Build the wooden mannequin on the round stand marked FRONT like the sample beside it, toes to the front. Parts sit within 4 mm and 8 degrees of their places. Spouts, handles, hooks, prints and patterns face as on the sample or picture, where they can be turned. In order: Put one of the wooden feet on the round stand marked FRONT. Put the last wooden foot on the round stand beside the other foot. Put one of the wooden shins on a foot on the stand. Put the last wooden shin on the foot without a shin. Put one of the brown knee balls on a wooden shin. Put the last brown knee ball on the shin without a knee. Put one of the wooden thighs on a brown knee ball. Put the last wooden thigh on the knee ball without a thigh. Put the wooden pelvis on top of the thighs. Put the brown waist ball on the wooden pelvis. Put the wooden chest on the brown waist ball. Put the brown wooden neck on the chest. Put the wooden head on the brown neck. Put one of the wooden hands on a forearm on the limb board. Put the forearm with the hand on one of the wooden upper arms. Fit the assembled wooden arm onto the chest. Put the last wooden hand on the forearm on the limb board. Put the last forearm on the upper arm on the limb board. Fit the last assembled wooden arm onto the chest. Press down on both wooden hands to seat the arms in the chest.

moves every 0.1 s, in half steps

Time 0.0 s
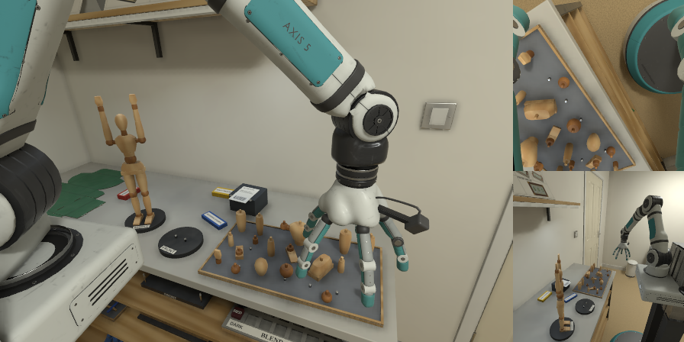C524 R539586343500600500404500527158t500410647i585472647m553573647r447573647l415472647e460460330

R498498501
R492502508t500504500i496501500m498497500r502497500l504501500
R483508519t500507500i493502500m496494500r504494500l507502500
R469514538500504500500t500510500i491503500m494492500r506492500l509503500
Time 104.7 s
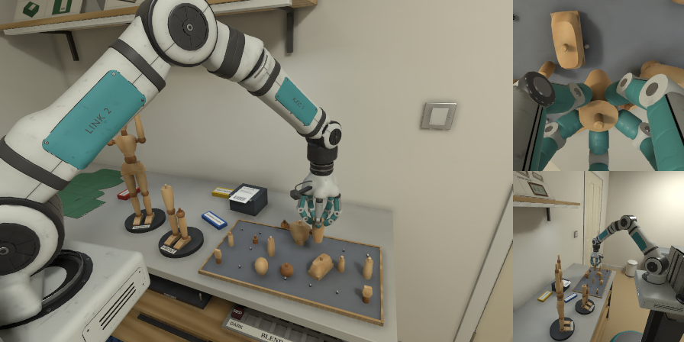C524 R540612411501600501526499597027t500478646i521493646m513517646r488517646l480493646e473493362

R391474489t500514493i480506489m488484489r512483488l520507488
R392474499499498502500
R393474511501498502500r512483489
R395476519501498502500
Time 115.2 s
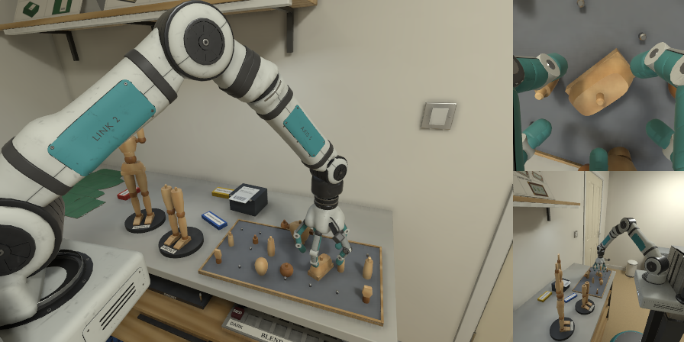C524 R543630398500600500435500576088t500448646i550484646m531542646r470542646l450484646e479498360

R494496500
hold
hold
hold
R498512499500494500500
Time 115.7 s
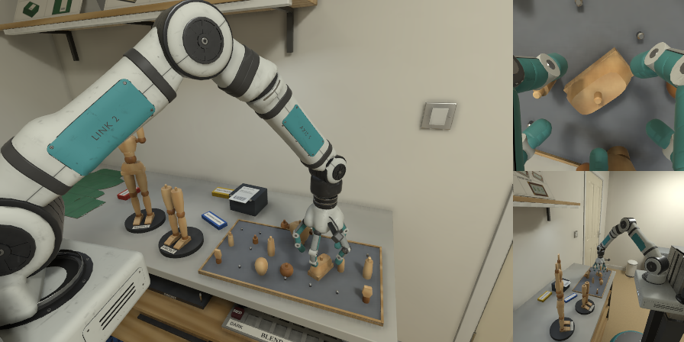C524 R543630399500600500435500576088t500448646i550484646m531542646r470542646l450484646e479497360

R499528498500490500500
R499540498
R499542498500498500500
R498536499
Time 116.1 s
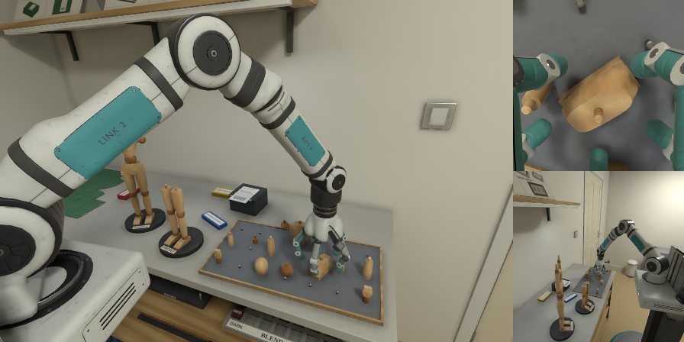C524 R543636399500600500431500573088t500448646i550484646m531542646r470542646l450484646e482502362

R498526499
R498512499
hold
hold
Rt500501500i499500500m499499500r501499500l502500500
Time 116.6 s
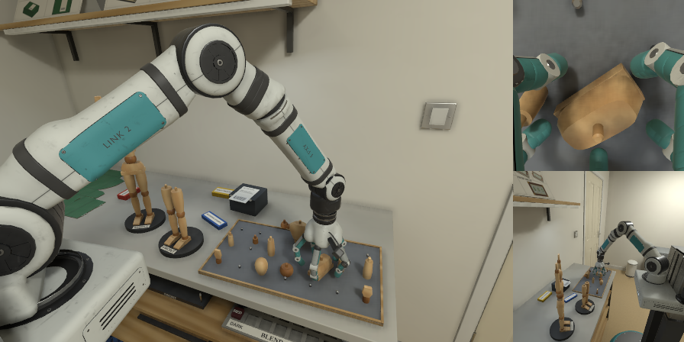C524 R543641399500600500431500573088t500448646i550484646m531542646r470542646l450484646e483504362

Rt500505500i495501500m497496500r503496500l505501500
hold
Rt500505500r502496500l505502500
Rt500505500i496501500m497497500r502496500l505502500
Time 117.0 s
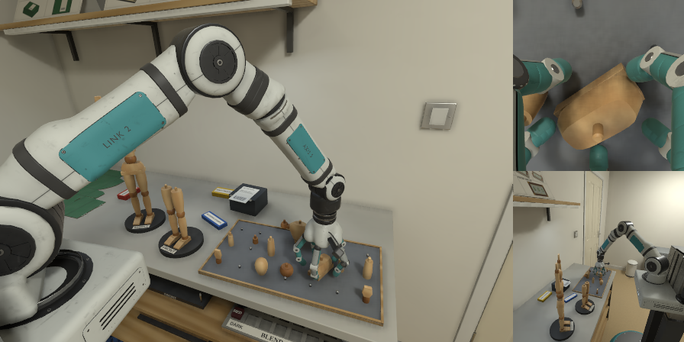C524 R543641399500600500431500573079t500453646i546485646m528539646r472538646l455485647e483504362

Rt500505500i496501500m498497500r503496500l505502500
Rt500505500i496501500m498497500l505502500
Rt500505500i496501500m498497500r503497500l505501500
Rt500504500i496501500m498497500r503496500l505501500
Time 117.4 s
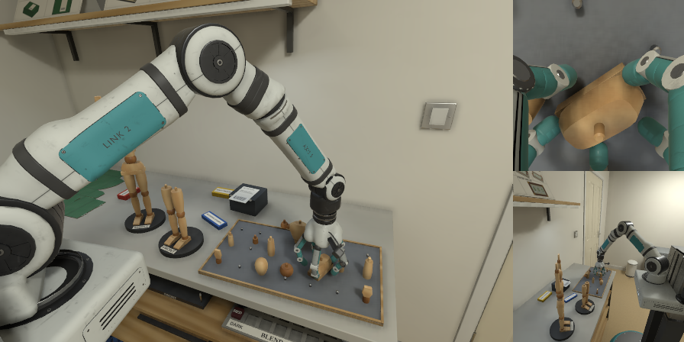C524 R543641399500600500431500573069t500459646i542486646m526536646r475534646l460487647e483504362

Rt500504500i496501500m498497500l505501500
Rt500504500i501500500m498497500r502496500l500500499
Rt500504500m498497500r502496500l499500499
Rt500504500m498497500r502497500l498500499
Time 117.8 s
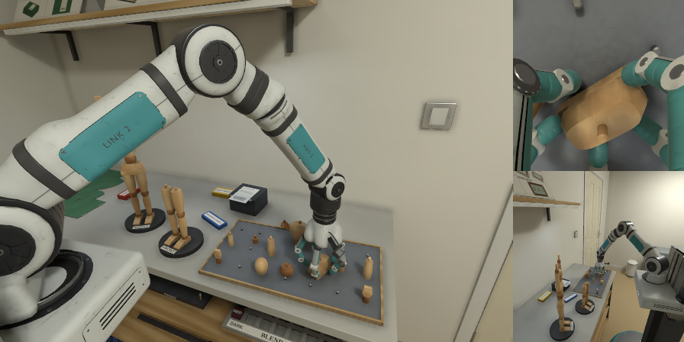C524 R543641399500600500431500573059t500464646i542486646m524532646r478530646l461487646e483504362

Rt500504500r503497500l499500500
Rt500504500m498497500r503497500
Rt500504500r503497500l499499500
Rt500504500m498497500r502497500
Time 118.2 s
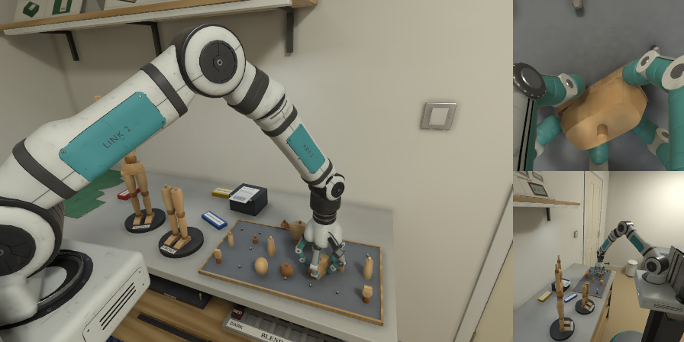C524 R543641399500600500431500573051t500469646i542486646m522530646r481527646l460487646e483504362

Rt500504500m498497500r502496500l499500500
Rt500504500r502496500
Rt500504500m498497500r502496500
Rt500504500r503496500
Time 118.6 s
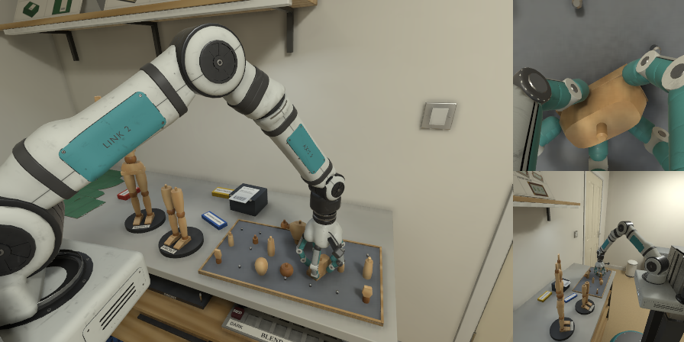C524 R543641399500600500431500573042t500474646i542486646m519527646r483523646l460487646e483504362

Rt500504500m498497500
Rt500504500r503496500
Rt500499500m498497501r501500500l499499501
Rt500499500m498497501
Rm497497500r500500499
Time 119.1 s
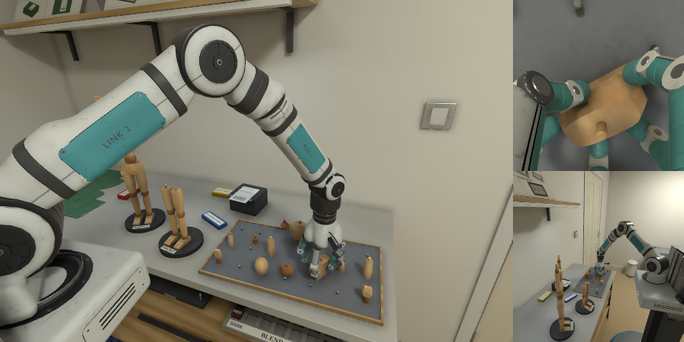C524 R543641399500600500431500573038t500475647i542486646m518524647r485522647l459487647e483504362

Rt500503499i497501500m498498499r502496499l503501500
Rt500509497i490503498m495493496r506490496l511504497
Rt500513494i483506495m492487492r510485492l517506494
Rt500514493i483506494m491486492r511485491l517506494
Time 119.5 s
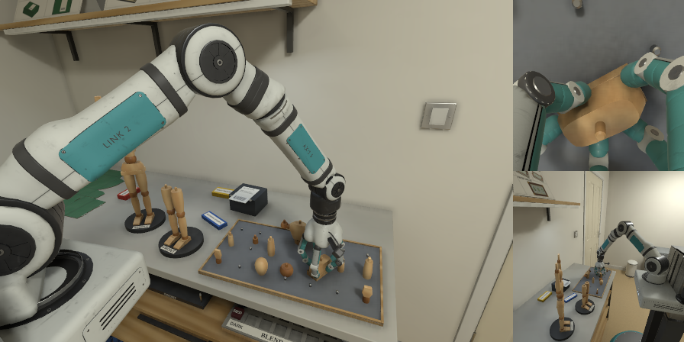C524 R543641399500600500431500573033t500477646i540487646m515522646r486520646l463488646e483504362

Rm493486493r510485491l514504495
Rm495487494r509485491
R498494499t500512494m496486494
R494482500
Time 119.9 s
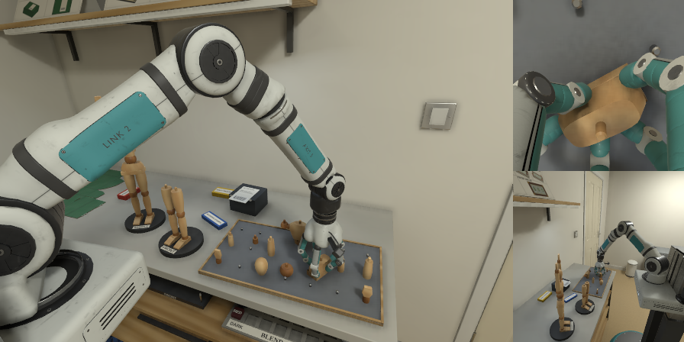C524 R543641398500600500431500573032t500477646i539487646m513522645r487520646l463488645e483504362

R487464504
R464448512500506500500
R439436521500514500500m497486494r507484491
R420432526500522500500
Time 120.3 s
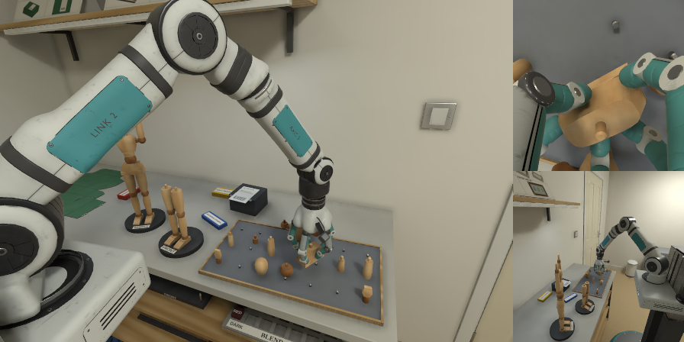C524 R534630402500600500436500577032t500477646i539486646m513522645r487520646l463488645e476496362

R412434529500526500500m498485494
R409436530500530500500
R409438532500532500500
R409438532501534502500
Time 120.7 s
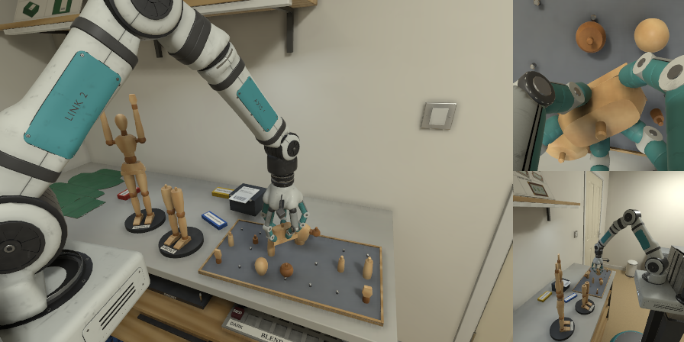C524 R515617409501600500455500589032t500477646i539486646m514522645r487520646l463488645e462483361

R409438532501536502500i485508495m499485494r506483491l514503496
R409436530501536502500
R411436529501536502500
R411436531501538502500
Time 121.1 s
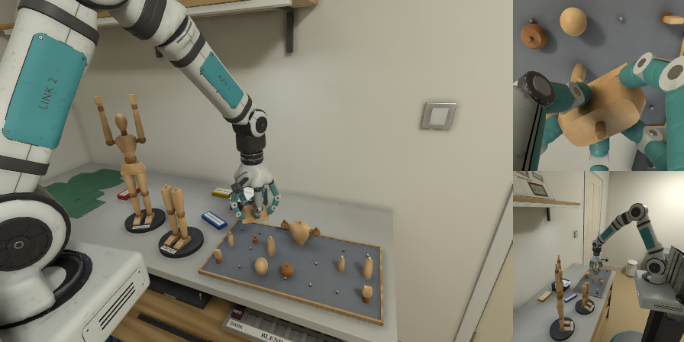C524 R498605414501600500477500597032t500477646i539486646m514522645r487519646l464488646e447474357

R411438531501540502500m500484495r505484492
R411438531499538502500
R411438531499538502500
R411438531500538500500m501484494
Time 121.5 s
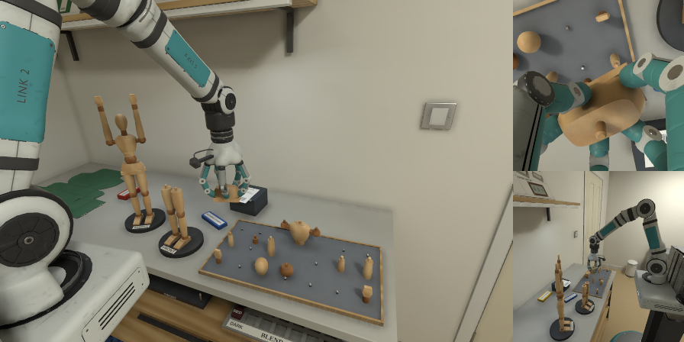C524 R479592421500600500506500600032t500477646i539486646m514521646r487519646l464488646e436468352

R409442532500536500500
R405450533501534502500
R401460534501532502500
R400470534501530502500
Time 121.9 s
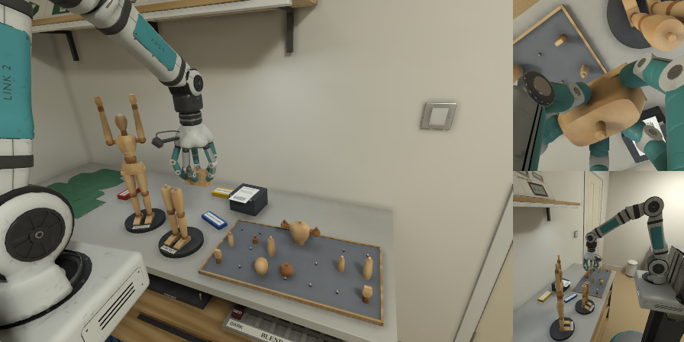C524 R455581429501600500534500594032t500477646i539486646m514521646r487519646l464488646e427466347

R400480536501528502500
R403490533501524502500i484509495m502484494r504483492
R413496531502520501500
R438498522
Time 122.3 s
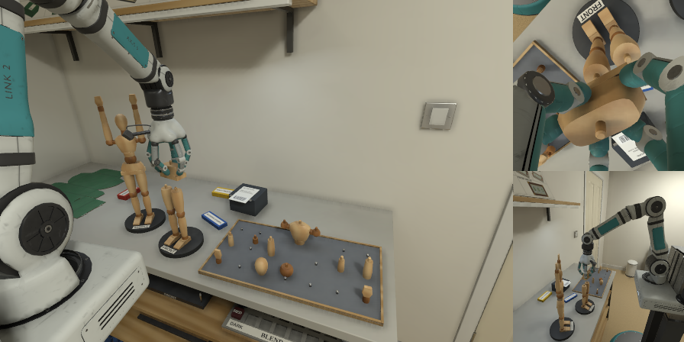C524 R435579436501600500549500587032t500476646i539486646m514521646r487519646l464488646e422466348

R462498513501504502500
R483498505
hold
hold
hold
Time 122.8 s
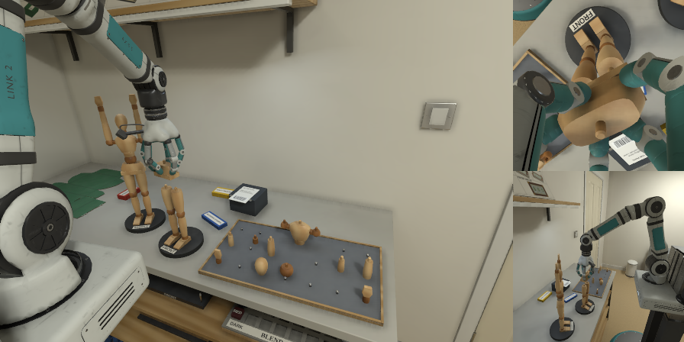C524 R432579438500600500549500587032t500476646i539486646m514521646r487519646l464488646e421466350

hold
hold
R505498495i484509494r503483492l514502496
R507498494
hold
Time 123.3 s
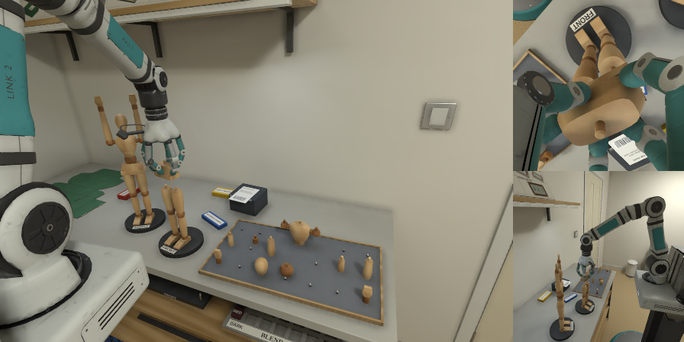C524 R432579437500600500549500587032t500476646i539486646m514521645r487518646l464487646e421466350

hold
hold
R503498497500494500500
R503498497502488499500
R503504497502488499500
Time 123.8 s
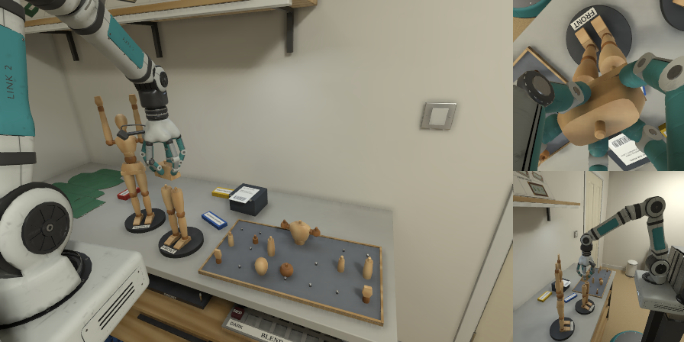C524 R433579437500600500546500589032t500476646i539486646m514521645r486518646l464487646e421466349

R503514497500490500500
R503530497500492500500
R503538497500494500500
R501528498
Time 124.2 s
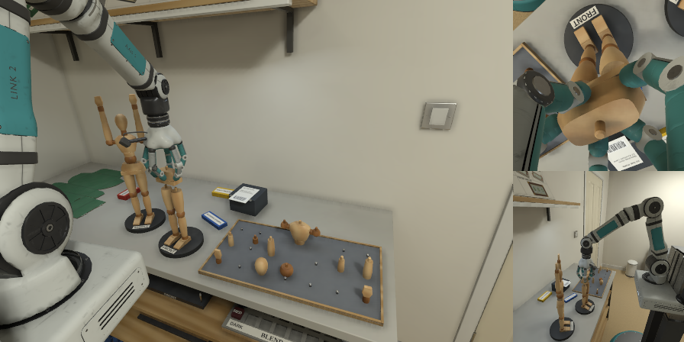C524 R433585438500600500540500592032t500476646i539486646m514521645r486518646l464487646e422467352

R501512498
R501504498l514504496
R501504496
R501506498
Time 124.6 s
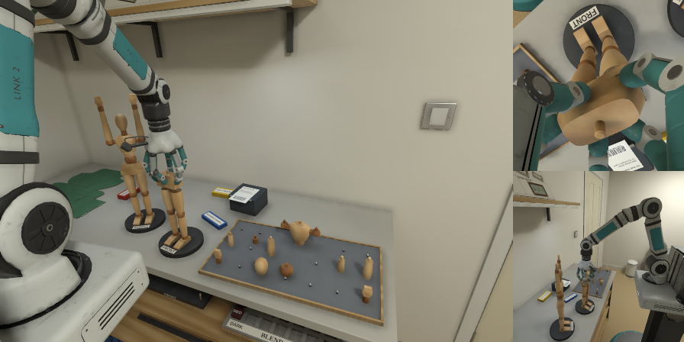C524 R433588437500600500540500592032t500476646i539486646m514521645r486518646l464487646e422467354

R501506498
R501506498
R503508497
hold
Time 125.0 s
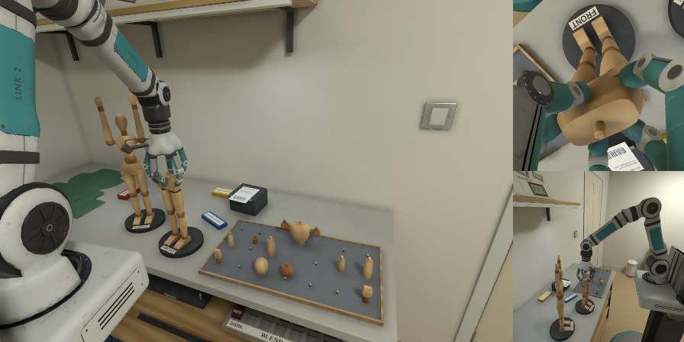C524 R433589438500600500540500592032t500476646i539486646m514521645r486518646l464487646e422468355

hold
hold
R501508496t500521488i475511489m497478489r508476485l523507490
R501514496t500524486i471512486m495474486r511473482l527509487
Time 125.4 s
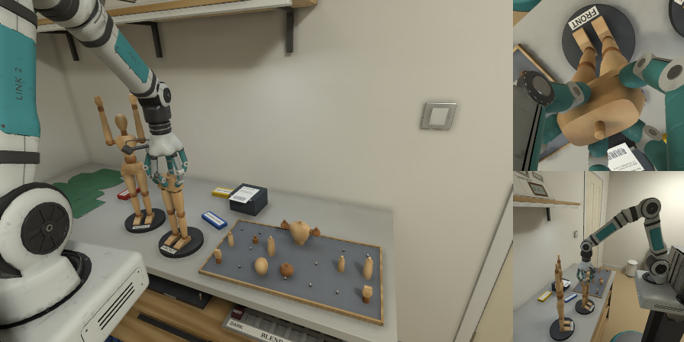C524 R433590438500600501540499592032t500476646i539486646m514521645r486518646l464487646e422468355

R500518494t500524485i470512486r511473481l528509487
R500520494500502500500t500524486m495473485
R502524493t500523487
R502524493i471511487m485476483r518476481l528510487
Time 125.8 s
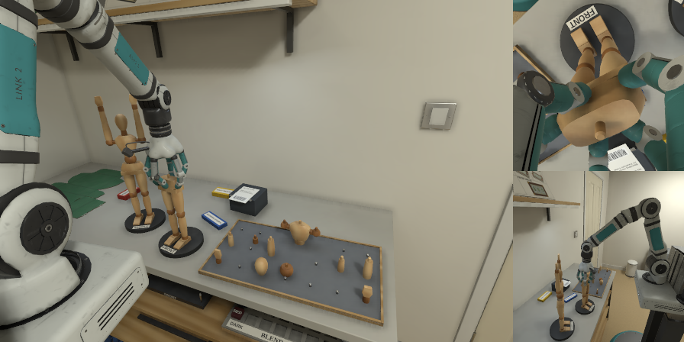C524 R433591438500600502541498591031t500477646i538486645m514521645r487518645l464487645e422468355

hold
R500524494
R501524496
hold
R501522496
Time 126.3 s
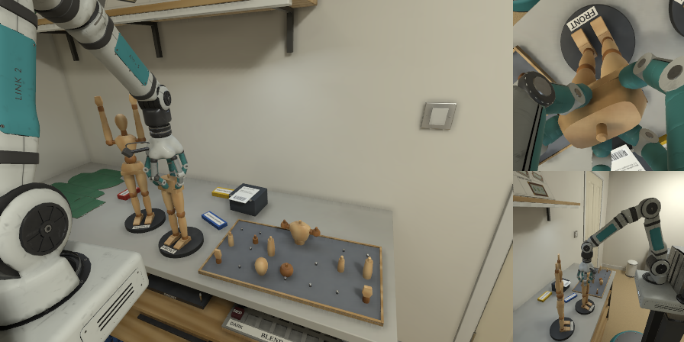C524 R433591437500600502541499591030t500478645i539487645m509522644r489520645l464489645e422468355

R501514498
R501506498
R502500499
R502496499
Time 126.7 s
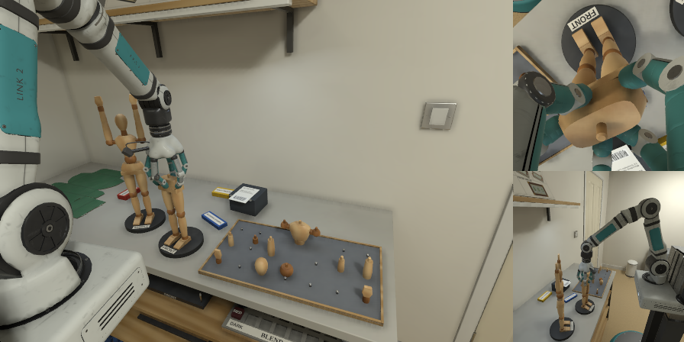C524 R433591437500600501541499591029t500478645i538487645m508522644r490520645l464489645e422468355

R501494498
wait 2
R501496498t500511495i485506495m495487494r507486492l515504495
Rt500501500i500501500m500500501r499500500l501500500
Rt500499500i501500500m501501500l499500500
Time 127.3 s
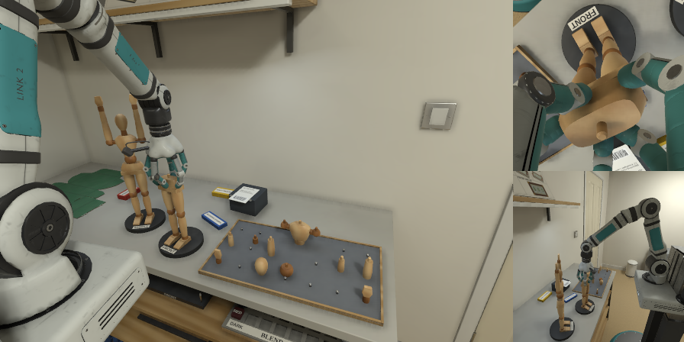C524 R433591438500600501541499591030t500477646i538486645m508522644r491521645l464489645e422468355

Rr499501500
Rt500500499i501500500m501500499
Rt500499500i501500500m501501500r499500500l499500500
Rt500495499i505499500m504504500r496504500l496498500
Rt500485500i510498500m511509501r489510500l490496500
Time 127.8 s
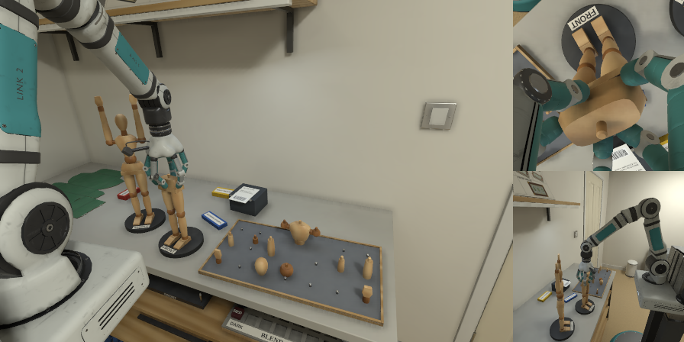C524 R433591438500600501541499591035t500474646i541485646m509525644r489523646l461488646e422468355

Rt500483501i512497501m514510502r487513501l488495501
Rt500484501i513497501m514511502r487512501l487496501
Rt500487501i512497501m512510502r490511501l488496501
Rt500489500i511497500m509509501r492509500l489497500
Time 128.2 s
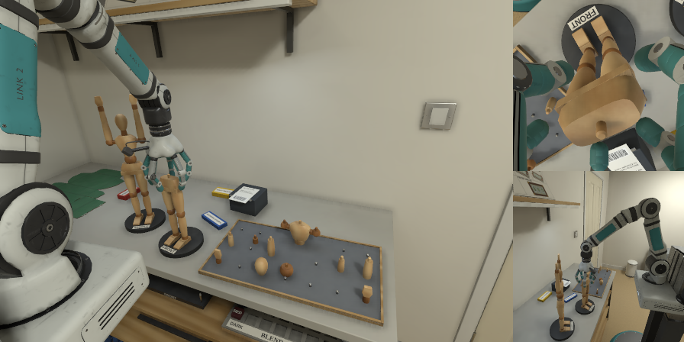C524 R433591438500600501541499591076t500453647i557481647m526537647r474537647l446482647e422468355

Ri507498500r494507500l493498500
Ri503499500l497499500
R501490498i499500500m502502500l501500500
R501476498i498501500
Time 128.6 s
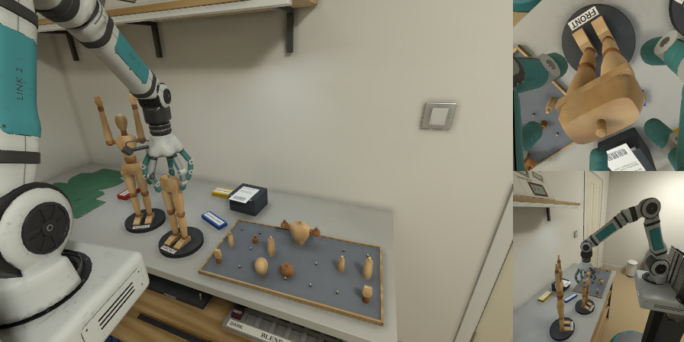C524 R433590438500600501541499591088t500448647i561480647m530542647r469542647l441481647e422468355

R501462496i497501500l503501500
R501450498i497501500l503501500
R501456498i497501500l503501500
Ri497501500l503501500
